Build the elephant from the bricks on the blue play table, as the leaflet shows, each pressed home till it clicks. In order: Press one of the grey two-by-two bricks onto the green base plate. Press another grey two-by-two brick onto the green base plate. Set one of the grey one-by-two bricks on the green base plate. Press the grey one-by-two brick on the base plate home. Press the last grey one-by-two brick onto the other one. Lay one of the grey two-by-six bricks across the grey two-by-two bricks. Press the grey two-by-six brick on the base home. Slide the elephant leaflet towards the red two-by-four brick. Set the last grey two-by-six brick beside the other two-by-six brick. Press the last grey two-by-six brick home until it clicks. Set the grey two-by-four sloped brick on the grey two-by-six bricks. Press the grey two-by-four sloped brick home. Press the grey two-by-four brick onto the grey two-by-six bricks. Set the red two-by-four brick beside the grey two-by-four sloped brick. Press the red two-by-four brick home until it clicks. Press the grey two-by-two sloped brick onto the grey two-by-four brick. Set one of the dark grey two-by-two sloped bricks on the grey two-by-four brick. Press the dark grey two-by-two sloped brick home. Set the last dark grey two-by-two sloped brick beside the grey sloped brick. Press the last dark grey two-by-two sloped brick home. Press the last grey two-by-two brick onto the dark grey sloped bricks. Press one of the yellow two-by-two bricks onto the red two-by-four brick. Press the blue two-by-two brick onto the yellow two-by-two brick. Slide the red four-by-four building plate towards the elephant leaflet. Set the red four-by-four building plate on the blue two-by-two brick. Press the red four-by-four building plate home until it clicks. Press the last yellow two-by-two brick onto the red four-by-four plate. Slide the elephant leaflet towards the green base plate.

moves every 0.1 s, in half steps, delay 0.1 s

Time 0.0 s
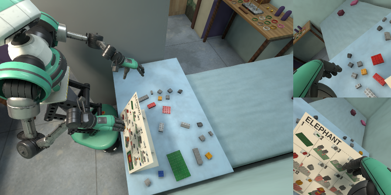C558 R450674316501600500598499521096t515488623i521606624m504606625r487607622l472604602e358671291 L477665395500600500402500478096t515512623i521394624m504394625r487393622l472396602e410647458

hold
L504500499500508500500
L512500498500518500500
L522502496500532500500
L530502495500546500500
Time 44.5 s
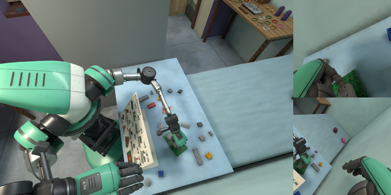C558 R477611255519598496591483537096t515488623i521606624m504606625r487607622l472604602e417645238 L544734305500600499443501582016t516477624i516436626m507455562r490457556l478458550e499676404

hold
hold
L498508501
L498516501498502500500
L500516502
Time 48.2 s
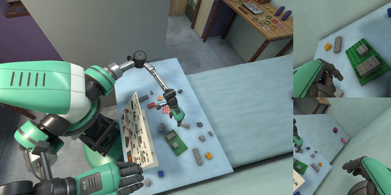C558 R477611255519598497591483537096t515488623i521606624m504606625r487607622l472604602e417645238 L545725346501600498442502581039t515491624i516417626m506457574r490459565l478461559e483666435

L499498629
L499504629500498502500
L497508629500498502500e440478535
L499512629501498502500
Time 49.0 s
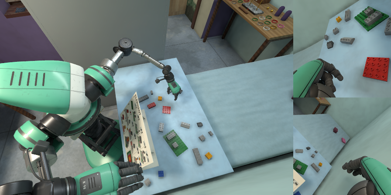C558 R477611255519598496591483537096t515488623i521606624m504606625r487607622l472604602e417645238 L545727399501600499439501579039t515491624i516417626m506457574r490459566l478461559e459655452

L499518594502498500500
L499520566
L499522539
L500514516
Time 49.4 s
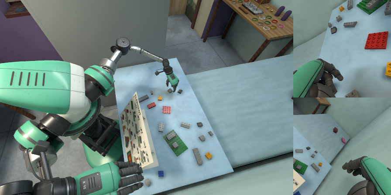C558 R477611255519598496591483537096t515488623i521606624m504606625r487607622l472604602e417645238 L545731418500600500438500578039t515491624i516417626m506457574r490459566l478461559e455655453

L499506506
hold
hold
L499514494t500497500i500503500
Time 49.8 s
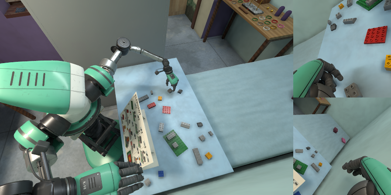C558 R477611255519598496591483537096t515488623i521606624m504606625r487607622l472604602e417645238 L545733421500600500438500578039t515491624i516417626m506457574r490459566l478461559e456655453

L500528490t500491500i500508500
L500532490t500488500i500512500
L501526496t499489500i499512500
L498518500t500490500i500512500
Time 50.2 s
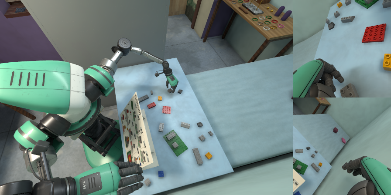C558 R477611255519598496591483537096t515488623i521606624m504606625r487607622l472604602e417645238 L545737419500600500438500578028t515484624i516424626m506457574r490459566l478461559e457656453

L498510500t500491500i500506500
Lt500492500i500506500
L500502500t501496499i501509498m500500499
Lt501488496i502518494m500500497r500500497l501499498
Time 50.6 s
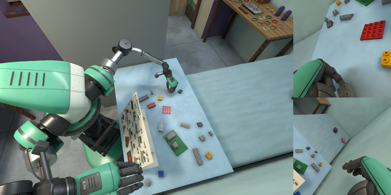C558 R477611255519598496591483537096t515488623i521606624m504606625r487607622l472604602e417645238 L545740419501600500438500578016t515476624i515432626m506457574r490459566l478461559e458657452

Lt502481494i503524491
Lt502480494i503521492m500500497r500500497l501499497
Lt502477494i504522493m500500497r500500497l501500498
Lm500500497l500500498
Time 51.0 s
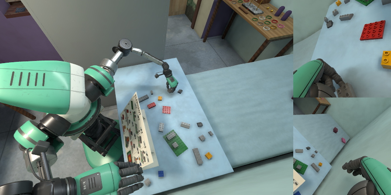C558 R477611255519598496591483537096t515488623i521606624m504606625r487607622l472604602e417645238 L545740419500600500438500578015t515476624i515435625m506457571r490459563l479460557e458657452

Lm500500497r500500497l500500498
Lm500500497l500500498
Lm500500497r500499497l500499498
hold
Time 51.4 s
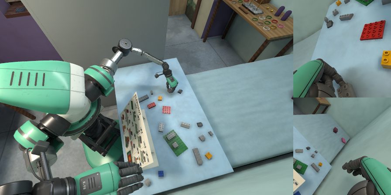C558 R477611255519598496591483537096t515488623i521606624m504606625r487607622l472604602e417645238 L545740419500600500438500578015t515476624i516435626m506457567r490460560l479460555e458657452

Lm500500497r500499497l500499498
L500496500
L500480500
L499458494m500499499r500499499l500499499
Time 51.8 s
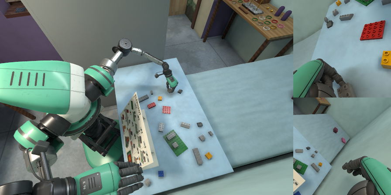C558 R477611255519598496591483537096t515488623i521606624m504606625r487607622l472604602e417645238 L545740419500600500438500578015t515476624i516435626m506457564r490459557l478459552e458657452

L502446464500502500500
L506448430
L510460397
L511472381500502500500
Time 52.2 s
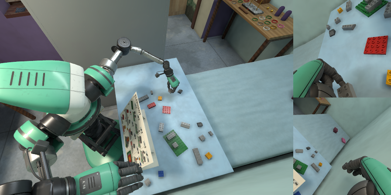C558 R477611255519598496591483537096t515488623i521606624m504606625r487607622l472604602e417645238 L546730410500600500439500579015t515476624i516435626m506456563r490458556l478458551e457655453

L511478375
L511480375498502500500
L510482377498502500500
L511484375t503477493m500499500r500499500
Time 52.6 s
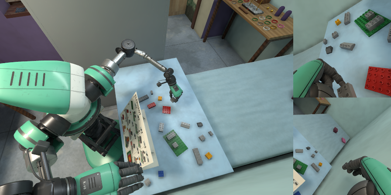C558 R477611255519598496591483537096t515488623i521606624m504606625r487607622l472604602e417645238 L547726387500600500440500580015t515476624i516435626m506456563r490458556l478458551e465656449

L511490375
L511496375500502498500
L511502375
L511508375
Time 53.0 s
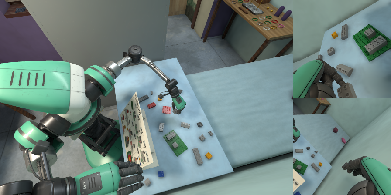C558 R477611255519598496591483537096t515488623i521606624m504606625r487607622l472604602e417645238 L549724362500600500441500580015t515475624i516435626m506455563r490457556l478458551e477663441

L511512375499502498500e564530429
L511514375e561526422
L510514377e557524415
L509518381500502500500
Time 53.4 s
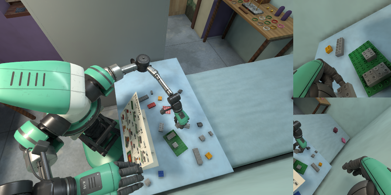C558 R477611255519598496591483537096t515488623i521606624m504606625r487607622l472604602e417645238 L550726336501600500442501581015t515475624i516435626m506455563r490457556l478458551e490669426

L508520395
L506524413500502498500
L504530446
L502532474
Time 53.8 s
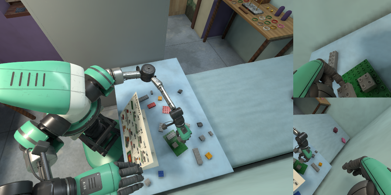C558 R477611255519598496591483537096t515488623i521606624m504606625r487607622l472604602e417645238 L552731312501600500443500582015t515475624i516435626m506455563r490457556l478458551e498674408

L501522494
hold
hold
Lt504478494
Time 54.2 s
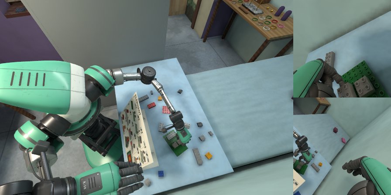C558 R477611255519598496591483537096t515488623i521606624m504606625r487607622l472604602e417645238 L552735310501600500443501582015t515475624i516435626m506455563r490457556l478458551e499677404

L498500500
L494506499
L491512496
L493512496
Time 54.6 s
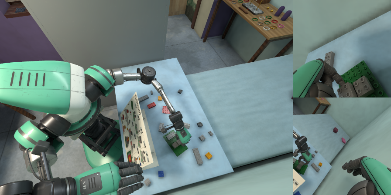C558 R477611255519598496591483537096t515488623i521606624m504606625r487607622l472604602e417645238 L551736310501600500443501582015t517475624i516435626m506455563r490457556l478458551e498677405

L497508497498500500500
L500504500
L500504500
L500506500
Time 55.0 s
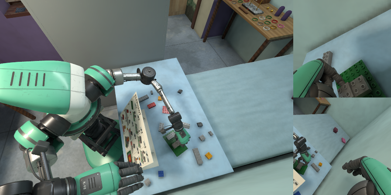C558 R477611255519598496591483537096t515488623i521606624m504606625r487607622l472604602e417645238 L551737310502600499443501582015t517475624i516435626m506455563r490457556l478458551e498678405

hold
L500506502t501478493
hold
hold
L500500500
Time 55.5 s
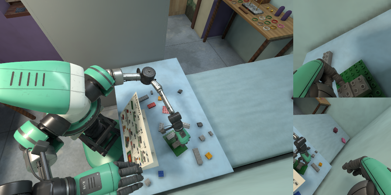C558 R477611255519598496591483537096t515488623i521606624m504606625r487607622l472604602e417645238 L551738310502600499443502582015t517475624i516435626m506455563r490457556l478458551e498678404

L500496500
L498496500500506498500
L498498500501510496500
L498502500502508499500
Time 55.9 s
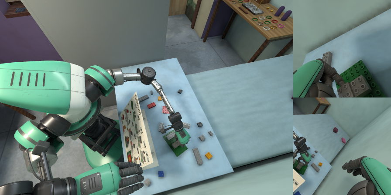C558 R477611255519598496591483537096t515488623i521606624m504606625r487607622l472604602e417645238 L551737310502600500444502583015t517475624i516435626m506455563r490457556l478458551e498678405

L498504500
L498504500
L500506500
hold
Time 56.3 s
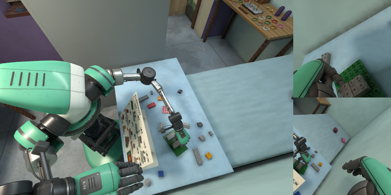C558 R477611255519598496591483537096t515488623i521606624m504606625r487607622l472604602e417645238 L550738310503600500447501585015t516475624i516435626m506455563r490457556l478458551e498678404

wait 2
L500510500
L500516500
L500518500
L500520502
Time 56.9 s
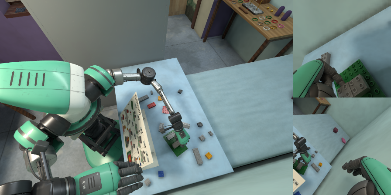C558 R477611255519598496591483538096t515488623i521606624m504606625r487607622l472604602e417645238 L551738310503600500447501585015t516476624i516435626m506455563r490457556l478458551e498678404

hold
L500516502
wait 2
L500510500500500500500t500489498i501511497
L500504500t501500500i500501500
L500502500t500501500i500499500
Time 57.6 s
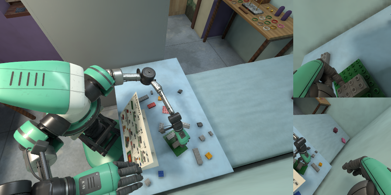C558 R477611255519598496591483537096t515488623i521606624m504606625r487607622l472604602e417645238 L550739309503600500447502584016t516476624i516435626m506455563r490457556l478458551e498679404

Lt500501500i500498500
L500500500t500501500i500498500
L500494502t500502500i500497500
L500476502t499508500i500490500m500501504r500502503l501502502e503484505
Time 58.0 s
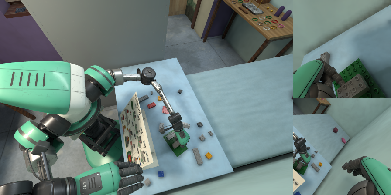C558 R477611255519598496591483537096t515488623i521606624m504606625r487607622l472604602e417645238 L551739309503600500447501585019t516478624i516433626m506455563r490457556l478458551e498679404

L496458509500504500500t499506500i500492500m500500506r500503504l500501503
L482452541500520500500t499503500m500500506r500502507l501502505
L465458578500540502500t499499500i499498499m500500506l500500504
L455468605500554502500m500501505r500500504l500501502
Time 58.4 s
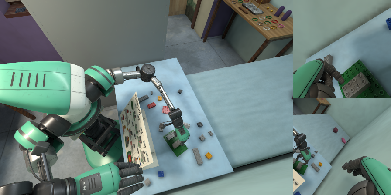C558 R477611254519598496591483537096t515488623i521606624m504606625r487607622l472604602e417645238 L549732313503600500451502587029t515484624i516424626m506455568r490460560l478460554e498675408

L451476614500560502500i499500500m500501504l500500502
L448482617500562502500r500500502
L448482617500564502500r500500502
L448484617501564502500m500500501l500500501
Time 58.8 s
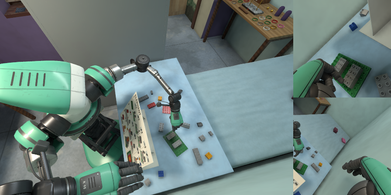C558 R477611255519598496591483538096t515488623i521606624m504606625r487607622l472604602e417645238 L539726338503600499494501600028t515483624i515424626m506456574r490460565l478460558e489671426

L448486619501564504500
L448492619501564504500l500500501
L448496619501564502500
L448504619501564502500
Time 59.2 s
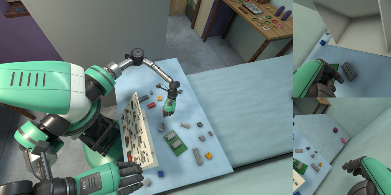C558 R477611255519598496591483537096t515488623i521606624m504606625r487607622l472604602e417645238 L529724362502600498538501593028t515483624i515424626m506456574r490460566l478460559e481665437

L448510619501564502500l501501501
L448514619501564502500
L448516619501564502500
L448516619501564502500
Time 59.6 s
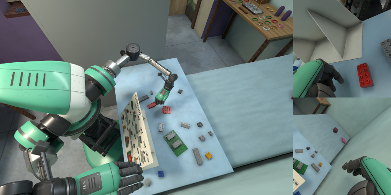C558 R477611255519598496591483537096t515488623i521606624m504606625r487607622l472604602e417645238 L519726386501600498574500567028t515483624i515424626m506456574r490460566l479461560e473660444

L448516615503562503500e466486521
L453516604503556503500e467484517
L461516587502548500500e472486514
L471522563502534500500
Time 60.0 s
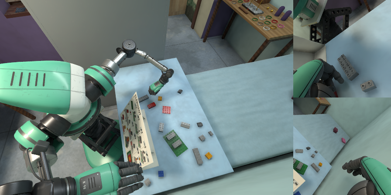C558 R477611255519598496591483538096t515488623i521606624m504606625r487607622l472604602e417645238 L510729408500600499595500532027t515483624i515424626m506456574r490460566l479461560e466656448

L483522537502520500500
L492516519
hold
hold
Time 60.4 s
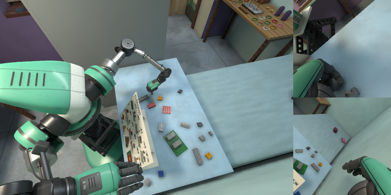C558 R477611255519598496591483537096t515488623i521606624m504606625r487607622l472604602e417645238 L507733416500600500598500520027t515483624i515424626m506456574r490460566l479461560e464655449

L500500500
L500502500t500497500i500504500
L496516499t500495500i500506500
L493528496500498500500i500506500
L495532497t500496500i500506500
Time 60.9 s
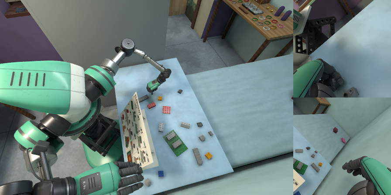C558 R477611255519598496591483537096t515488623i521606624m504606625r487607622l472604602e417645238 L507735416500600500598500520022t515480624i515428626m506456574r490460566l479461560e464655449

L498526500t500497500i500506500
L498518501t500497500i500506500
L498510500t500496500i500506500
L500504500t500496500i500506500
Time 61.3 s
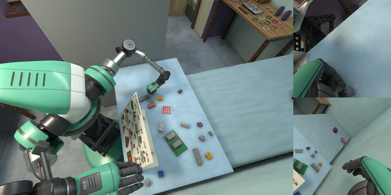C558 R477611255519598496591483537096t515488623i521606624m504606625r487607622l472604602e417645238 L506740415500600500598500521016t515477624i515434626m506456574r490460566l479461560e465656449

Lt500496500i501507500
L500500500t500496500i501507500
Lt500496500
Lt500496500
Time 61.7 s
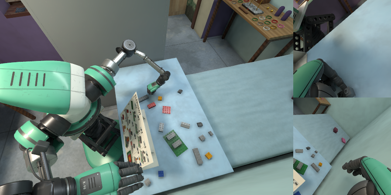C558 R477611255519598496591483537096t515488623i521606624m504606625r487607622l472604602e417645238 L506741415500600500598500521007t515472624i516442626m506456574r490460566l479461560e466656449

Lt500498500i500505499
Lt501491498i502512496m500500498r500500498l500500498
Lt501484495i503518493m500500497r500500497
Lt502481494i504519492m500500497l501500497
Lt502480493i504519492m500500497r500500497l501499497
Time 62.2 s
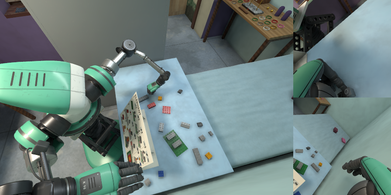C558 R477611255519598496591483537096t515488623i521606624m504606625r487607622l472604602e417645238 L506741415500600500598500521005t515471625i516445626m506456573r490460564l479461558e466656449

Lt502481494i501520492m500500497r500500497
Lt505482494i495519491m500500497l500500498
L500496500t508483495i498520491m500500497r500500497l500500498
L500476500
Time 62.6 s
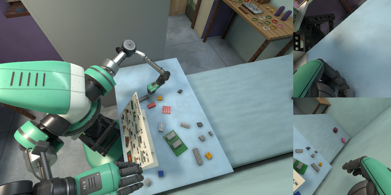C558 R477611255519598496591483537096t515488623i521606624m504606625r487607622l472604602e417645238 L506740415500600500598500521002t511468624i521445626m506456569r490460561l479460555e465656449

L504456493500498500500t508481494m500500497r500500497l500499498
L517448461500484502500i503518493m500500497l500499498
L534452426500466502500
L546466400500454502500t501480493m500499497r499499499l500499498
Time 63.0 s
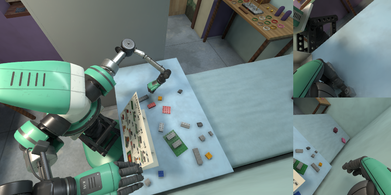C558 R477611255519598496591483537096t515488623i521606624m504606625r487607622l472604602e417645238 L507735414500600500597500522004t517470624i516446626m506456566r491460559l479460553e465655449

L551476387500448502500
L552482383499446504500
L554484381498444501500i504520491r500499499
L554484381498444500500t500482494l500499500
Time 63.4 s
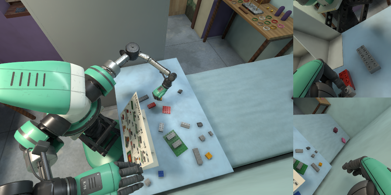C558 R477611255519598496591483537096t515488623i521606624m504606625r487607622l472604602e417645238 L515728393498600500585502553004t518469624i516444626m506455563r490459557l478459551e473661444

L554484381496444499500
L554488381496444499500r500498499
L552494381496444499500
L552498381496444499500
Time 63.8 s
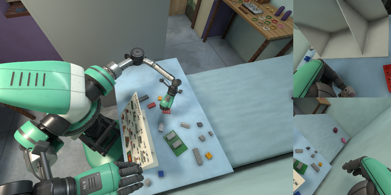C558 R477611255519598496591483537096t515488623i521606624m504606625r487607622l472604602e417645238 L527725366498600497554504584004t517469624i516445626m506455563r490458556l478458551e481666437

L552502381496444499500e540516454
L554508381496444499500
L554512381497444497500
L552516381499444498500
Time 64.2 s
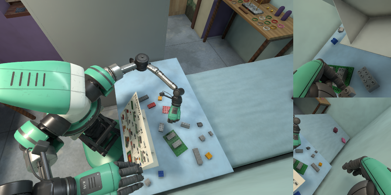C558 R477611255519598496591483537096t515488623i521606624m504606625r487607622l472604602e417645238 L537725341498600494518506598004t517469624i516445626m506455563r490457556l478458551e489670427

L552514381497444497500
L552516381497446495500
L552518385497446495500t499482494e535506414
L547518396499450496500e531502413
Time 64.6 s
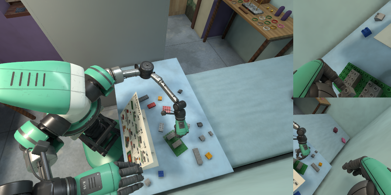C558 R477611255519598496591483537096t515488623i521606624m504606625r487607622l472604602e417645238 L547728316500600493480507598004t517469624i516445626m506455563r490457556l478458551e497674412

L539522413499458496500e523504421
L526532442499474496500
L513534470499488496500
L506524491
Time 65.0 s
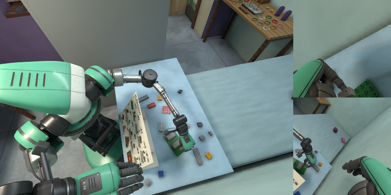C558 R477611254519598496591483537096t515488623i521606624m504606625r487607622l472604602e417645238 L555732298503600492453508588004t515470624i516445626m506455563r490457556l478458551e501675395

L500510500500498498500
hold
hold
L500502498502496500500
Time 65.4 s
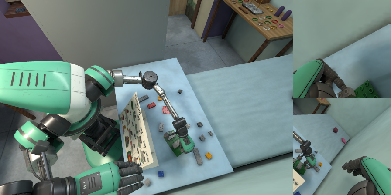C558 R477611255519598496591483538096t515488623i521606624m504606625r487607622l472604602e417645238 L555735297504600492451509587004t514470624i516445626m506455563r490457556l478458551e501677394

L499504496501490502500
L499504494501488502500
L499504496503488503500
L499504496503488503500
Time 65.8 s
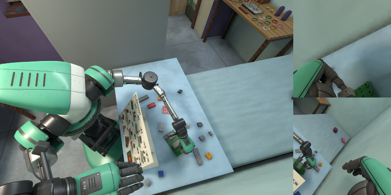C558 R477611255519598496591483537096t515488623i521606624m504606625r487607622l472604602e417645238 L555736296504600493446508584004t514470624i516445626m506455563r490457556l478458551e501677393

L497504495503488503500t503481494
hold
hold
L500498500
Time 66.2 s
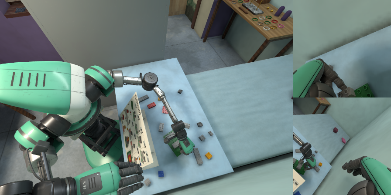C558 R477611255519598496591483537096t515488623i521606624m504606625r487607622l472604602e417645238 L555737295502600496440505580004t515470624i516445626m506455563r490457556l478458551e501677391

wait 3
L500502500
L500504500500502500500
L500506500
L500504500
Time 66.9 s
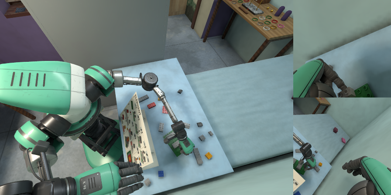C558 R477611255519598496591483537096t515488623i521606624m504606625r487607622l472604602e417645238 L555737295502600496441505580004t515470624i516445626m506455563r490457556l478458551e501677391

L500504500
L498506501
hold
hold
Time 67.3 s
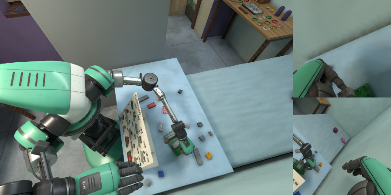C558 R477611255519598496591483537096t515488623i521606624m504606625r487607622l472604602e417645238 L555738295502600496441505581004t515470624i516445626m506455563r490457556l478458551e501677391

L500506500
hold
hold
L500502500
